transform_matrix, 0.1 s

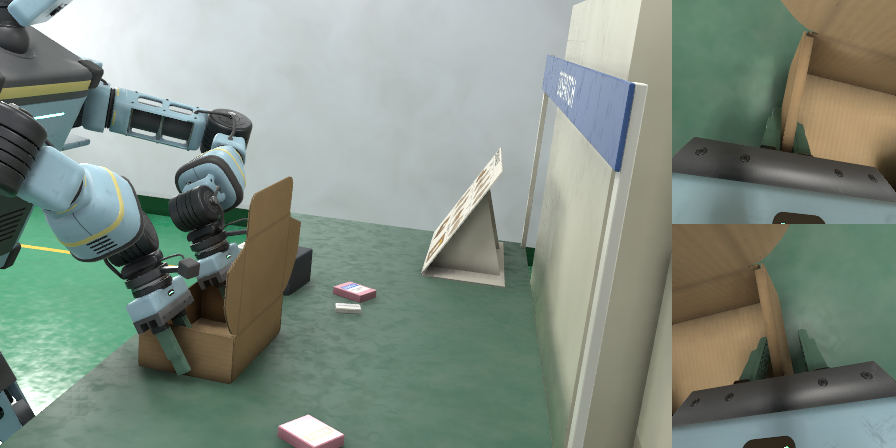R 514 -137 27, 51 1 -86, -2 -100 -2, 40. L 516 95 24, 48 -1 -88, -3 -100 0, 9. Base. Camera 962 -1235 552, -20 95 -24, 97 23 9
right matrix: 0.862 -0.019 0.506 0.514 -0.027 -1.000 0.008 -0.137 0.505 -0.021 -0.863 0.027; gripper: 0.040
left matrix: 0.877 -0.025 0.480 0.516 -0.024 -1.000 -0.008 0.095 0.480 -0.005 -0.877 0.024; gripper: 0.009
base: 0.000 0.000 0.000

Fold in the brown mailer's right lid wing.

right matrix: 0.868 -0.019 0.496 0.504 -0.029 -1.000 0.012 -0.138 0.495 -0.025 -0.868 0.046
left matrix: 0.873 -0.024 0.488 0.518 -0.026 -1.000 -0.004 0.098 0.488 -0.010 -0.873 0.019; gripper: 0.004
